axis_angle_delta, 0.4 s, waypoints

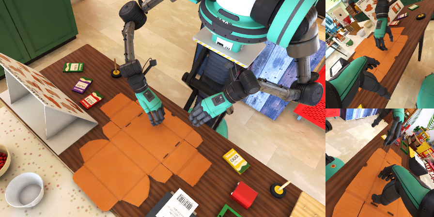R 445 -54 924, -1 -4 -100, 3 100 -4, 57, tips 15 13 124, 21 84 125, 4 86 125, -13 86 121, -27 88 109. L 343 124 979, -7 -10 -99, -84 54 0, 93, tips 15 5 125, 21 -103 125, 4 -102 125, -13 -102 122, -28 -100 105. Base. Camera 913 310 1750, -50 -34 -80, -63 78 6

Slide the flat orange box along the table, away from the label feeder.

right position: 2.9 -4.8 2.1; rotation: -0.07 0.08 -0.99 28.4; gripper: 5.5; thumb: -0.1 0.1 0.0; index: 0.0 -0.3 0.0; middle: 0.0 -0.5 0.0; ring: 0.0 -0.5 0.0; little: 0.0 -0.5 0.0
left position: 7.2 3.3 0.3; rotation: 0.30 0.22 0.93 16.1; gripper: 7.6; thumb: 0.0 -0.9 0.0; index: 0.0 1.0 0.1; middle: 0.0 1.0 0.0; ring: 0.0 0.9 0.0; little: 0.0 0.6 0.3
base: 0.0 0.0 0.0
